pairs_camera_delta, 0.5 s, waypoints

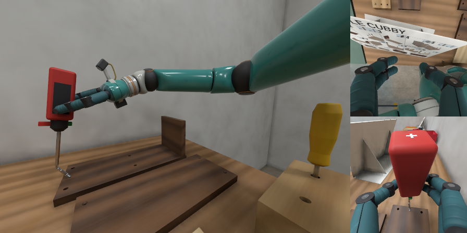R -250 -19 261, -70 44 -56, -67 -14 73, 35, tips 0 -24 143, 12 28 147, -12 28 147. L -343 -105 -136, 2 99 15, 83 -10 55, 43, tips 0 30 145, 12 -30 147, -12 -30 147. Base. Camera 201, 0 -99 -14

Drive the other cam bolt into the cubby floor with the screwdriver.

R: position x=+6 y=-3 z=+6 rotation rx=+0.7 ry=+0.1 rz=-0.7 grip=-15 thumb thumb_x=+0 thumb_y=+33 thumb_z=-16 index index_x=+0 index_y=-33 index_z=-13 middle middle_x=+0 middle_y=-31 middle_z=-12 | L: position x=+0 y=+0 z=-1 rotation rx=+0.0 ry=+0.0 rz=+0.2 grip=+1 thumb thumb_x=+0 thumb_y=+1 thumb_z=+0 index index_x=+0 index_y=+0 index_z=+0 middle middle_x=+0 middle_y=+0 middle_z=+0 | base forward=+0 left=+0 turn_left=+0.0
